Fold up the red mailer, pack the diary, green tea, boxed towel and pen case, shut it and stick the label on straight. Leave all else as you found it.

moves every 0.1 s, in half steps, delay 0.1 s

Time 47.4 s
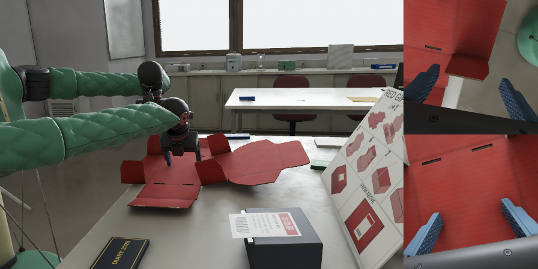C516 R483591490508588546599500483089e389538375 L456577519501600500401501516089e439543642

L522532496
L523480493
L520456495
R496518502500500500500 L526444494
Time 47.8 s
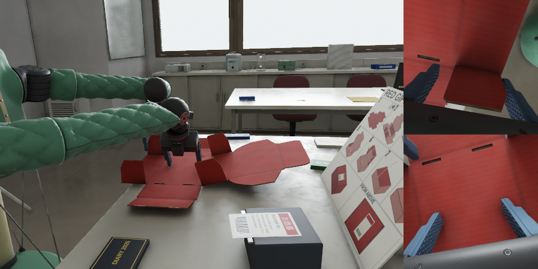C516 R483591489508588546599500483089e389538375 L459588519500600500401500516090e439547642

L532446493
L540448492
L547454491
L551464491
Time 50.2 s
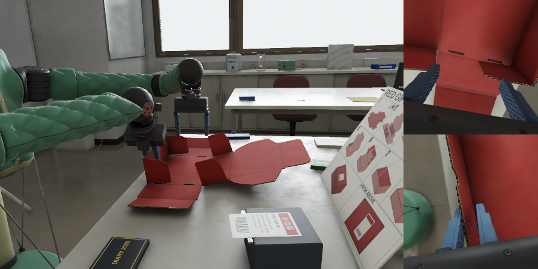C516 R460582476508588546599500484018e373533355 L489573514500600500401500516089e446541630

hold
hold
L497492499500500500500
L499468498
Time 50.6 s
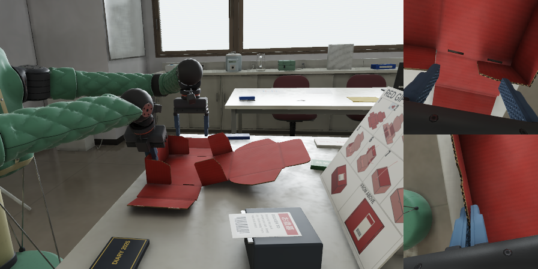C516 R460582476508588546599499484003e372533355 L489573514500600500401500516089e446541631

L507446497
L539450493
L574472487
L602484482
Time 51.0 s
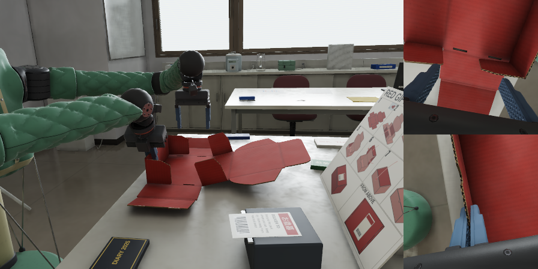C516 R460582476508588546599499484003e372533355 L492565513500600500401500516089e448538628

L606486480
L569488487
L526492494
hold
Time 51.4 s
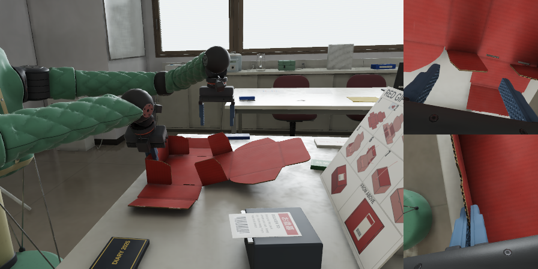C516 R461582476508588546599499484003e373533355 L512563510499600500401499516089e452537618

hold
hold
R499504498 L499530498
R499508498 L500560500
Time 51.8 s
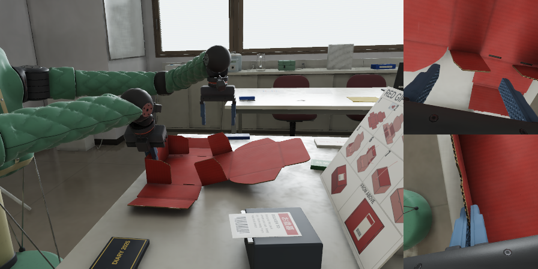C516 R460582476508588546599499484003e372533355 L512563510500600500401500516089e453537618

L500576500
R497506499 L498570501e497530499
L489550501
L479524501
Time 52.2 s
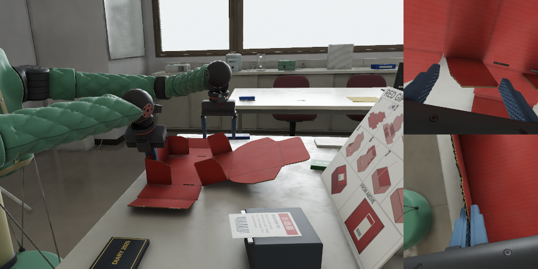C516 R461582476508588546599499484003e372533355 L512577510500600500401500516089e452543619

L470490503
L465470506500500500494
L461462506
L458464505501500502488
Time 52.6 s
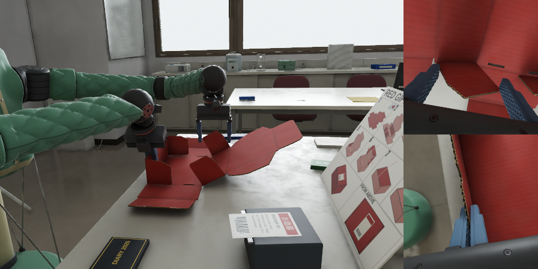C516 R460582476508588546599500485003e373533355 L508578511501600500401501516090e450543622

L453470505
L452478505501500502494
L446484508
L446494508
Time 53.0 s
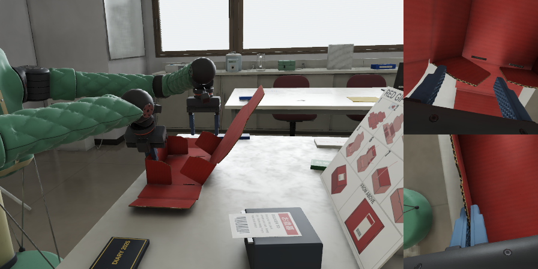C516 R460582476507588546599500485003e373533355 L500572512501600500401501516072e449542626

L444504507e491504518
L444512509e491502518
L457514507e493508512
L475516503
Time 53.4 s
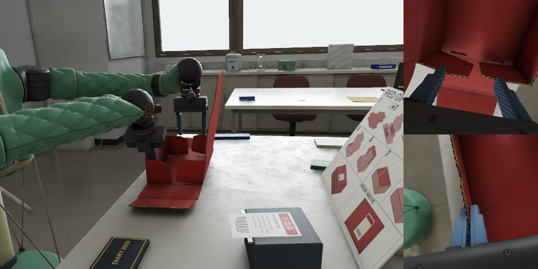C516 R460582476507588546599500485003e373534355 L488572514501600500401501516073e446541631

L491514500
R500506500500504500522 L493518499
R500502500 L495520498
R502488499499502503526
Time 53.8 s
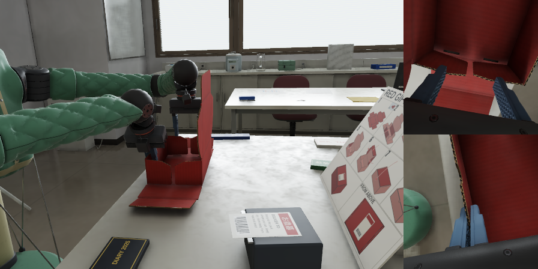C516 R460582476508588546599499485003e373534355 L486573515501600500401501516071e445542632

R499440494
R498394486e498452496 L496520500500500500500
R498386477e492446493
R501408469498494496506
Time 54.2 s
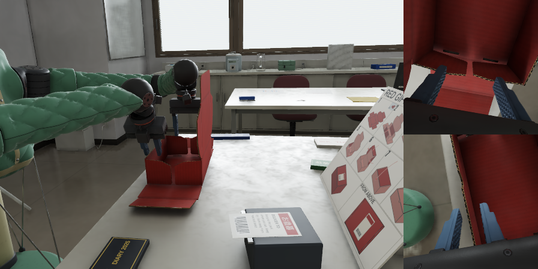C516 R461572474507589546599500484029e372528355 L485573515500600500401500516071e445542632

R505446460489474487500
R511468453479456479504
R512488446475448476500
R513492440474446475505
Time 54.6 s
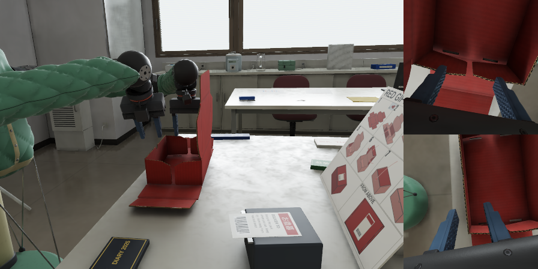C516 R462559467507591540600491502039e371521354 L485573515500600500401500516071e445542632

R514494433474444475500
R515494435473446475504e489486492
R517494434473446475500e490482494
R516492437474446475504
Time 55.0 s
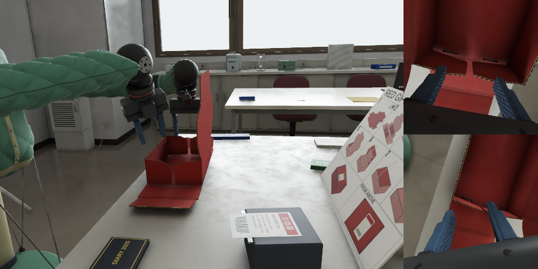C516 R465558453511596526588478542048e368518352 L485573515500600500401500516071e445542632

R515492435474446475500
R517492434474446475504
R518490436474446475500
R519490438474446475504
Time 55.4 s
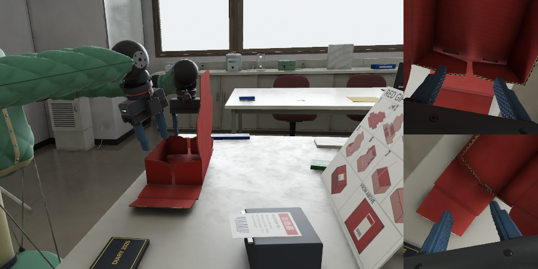C516 R469557440521597515560476577056e364515349 L485573515500600500401500516071e445542632

R519490438474444475500
R517492443475448476500
R509494463483468484500
R502496486
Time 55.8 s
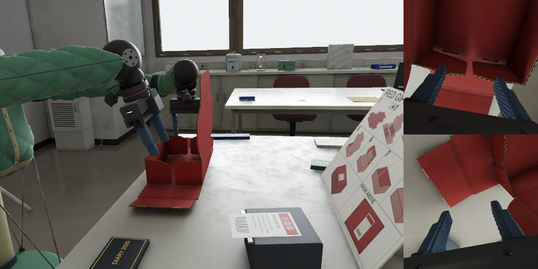C516 R473555427533594508522484596060e357515344 L485573515500600500401500516071e445542632

hold
R498498501500500500500
hold
R497504495501500502460
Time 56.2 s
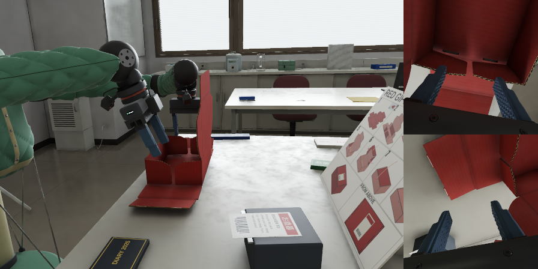C516 R474555426536593507516486598060e356515343 L485573515500600500401500516071e445542632

R494532465500498513460e503508501
R491562435497496526460e502520499
R491580420495494531460e504530500
R489586426497494530500e511536504
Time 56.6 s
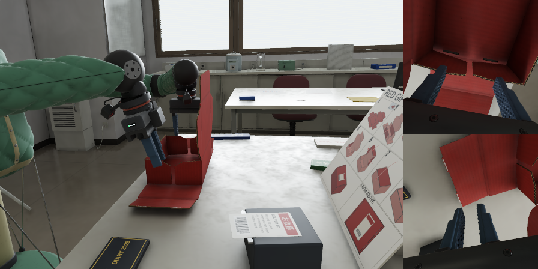C516 R473562419527596507516489598020e355516342 L485573515500600500401500516071e445542632

R492582446497496521500
R494580469
R497580488499500503500
R499576498
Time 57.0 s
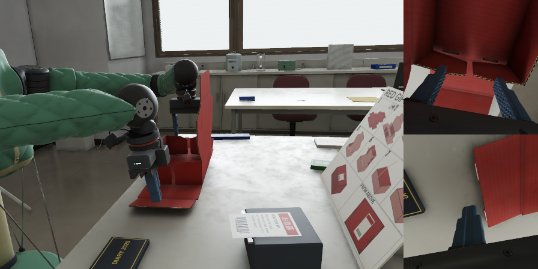C516 R472582407512599505514493599000e355523342 L485573515500600500401500516071e445542632

R502548517
R502510532501500497500
R504462540507502488500
R505428538515504475500
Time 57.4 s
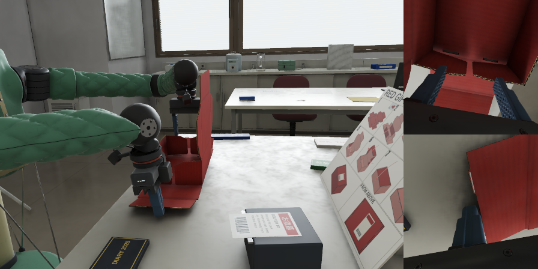C516 R472589412512599506514492599000e357528343 L485573515500600500401500516071e445542632

R505404548518504465500e474488483
R506400564519506462500
R509404580521504474500
R511418588521502488530
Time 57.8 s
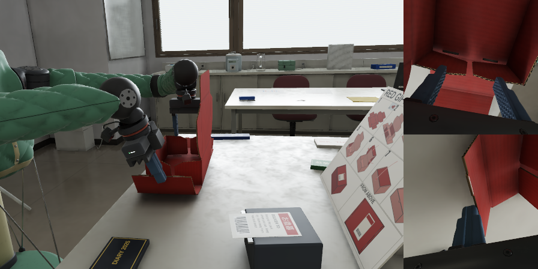C516 R474571422536592517514477596000e352526340 L485573515500600500401500516071e445542632

R511442583518500496500
R509466569516500497540
R509482565516500497540
R507494561514500498540
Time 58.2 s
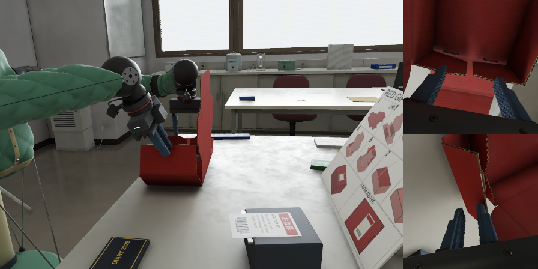C516 R476561437539588527514466593019e357524343 L485573515500600500401500516071e445542632

R506506550511500499540e527518518
R503516539506500499540e523516516
R502522528504500500531e517514512
R501528524e518520514
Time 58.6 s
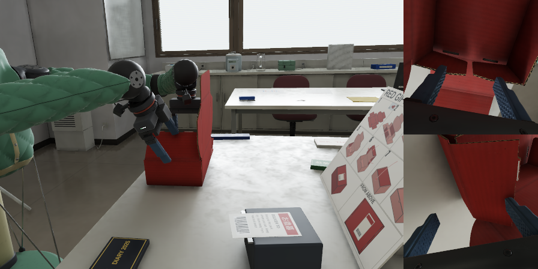C516 R478561448540586533514458590099e362527346 L485573515500600500401500516071e445542632

R503528525
R504534531499498498485
R504538536
R503542539496500502469
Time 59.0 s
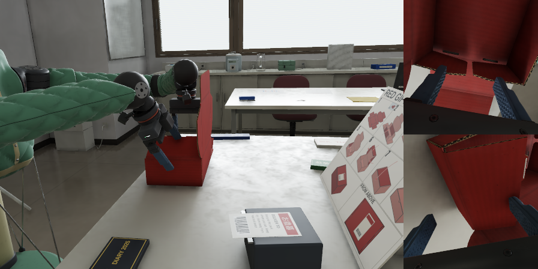C516 R479569454540585535513457589110e365530349 L485573515500600499401500516071e445542632

R502538537490500503500
R502530528481500502483
R500526513475500503500
R498530501471500505486
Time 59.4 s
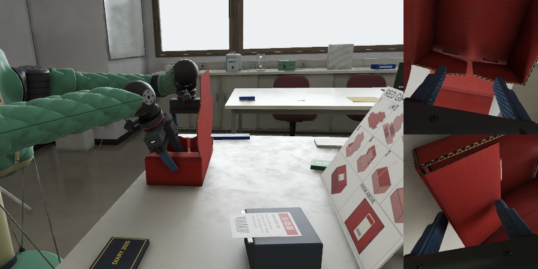C516 R480576461539588529513463592072e371531354 L485573515500600499401500516071e445542632

R497536495470500503500
R496540497473500504490
R497536488473500504490
R496530487478498504476
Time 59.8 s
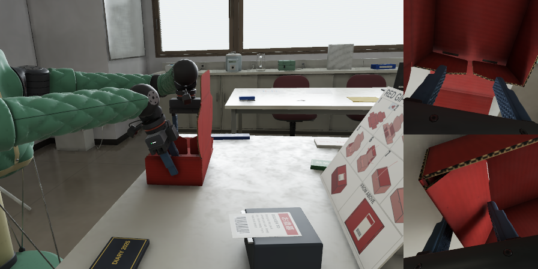C516 R479583459536593507515487598049e377525359 L485573515500600500401500516071e445542632

R495518480481500502500
R496512487487500502484
R497512484
R496514487498500501491 L497520499
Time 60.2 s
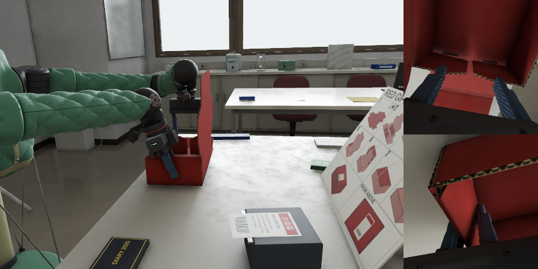C516 R479586456534594495515500599017e379522362 L485573515500600500401500516071e445542632

R496512487501500502500
R497512493501500502497
R497516495
R497526495
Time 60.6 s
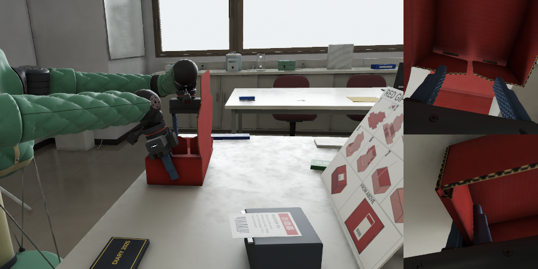C516 R479587455534594495514500599009e379522362 L485573515500600499401500516071e445542632

R499536494
R498542492
R498544492
R498546492
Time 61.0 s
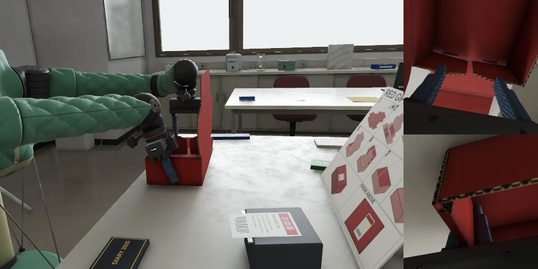C516 R479589454534594495514500599009e379524362 L485573515500600499401500516072e446542632

R498542492
hold
hold
hold
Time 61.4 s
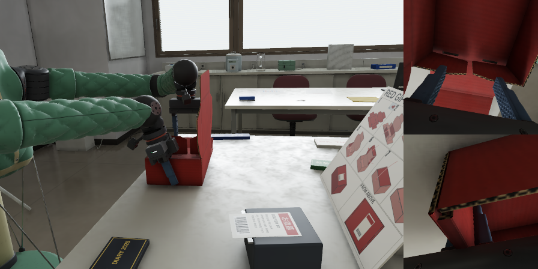C516 R478591455533594496514500599009e379525362 L485573515500600499401500516071e446542632

R500522491 L497490499
R500512491 L497460504
R500510491 L494430529
L488420554499496498500
L490440554492474497500
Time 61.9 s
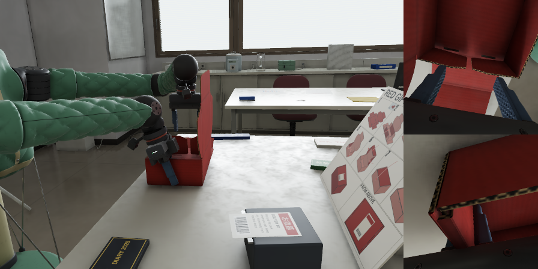C516 R479591454533594496514500599009e378524361 L485567517500600500401500516072e445540633

L498470532488450497496e475492541
L504486518485438496500e477498535
L506488517485436496495
L505492520485438496500
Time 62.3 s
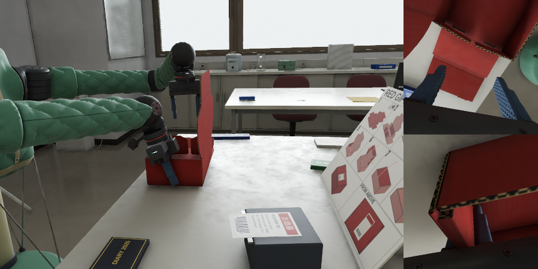C516 R479591454533594495514500599009e378524361 L485559525503600493401502487068e439537643

L507492523485438496500
L509492524482438495500
L509492524484440494496
L510492526485438496500
